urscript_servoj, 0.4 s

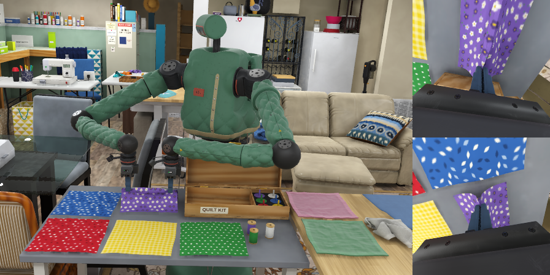R joints 52 45 -72 118 -118 93 -49, 628 -150 82, 0 0 -100, -89 -45 0, 2. L joints 66 34 -93 123 63 -87 27, 541 18 80, 0 -1 -100, -89 -46 0, 2. Torso joints 773. Base. Camera 2055 880 836, -87 -40 -28, -43 90 5
servoj([0.9030, 0.7831, -1.2503, 2.0544, -2.0661, 1.6235, -0.8609]) # right
rq_move(251) # right
servoj([1.1458, 0.6017, -1.6216, 2.1457, 1.1053, -1.5145, 0.4676]) # left
rq_move(250) # left
set_torso([0.773])
set_base([0.000, 0.000, 0.0000])

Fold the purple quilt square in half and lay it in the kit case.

servoj([0.9523, 0.7894, -1.2165, 2.0957, -2.0003, 1.6848, -0.8379]) # right
rq_move(249) # right
servoj([1.1974, 0.6069, -1.5776, 2.1919, 1.1827, -1.5654, 0.4884]) # left
rq_move(244) # left
set_base([0.000, 0.000, 0.0003])
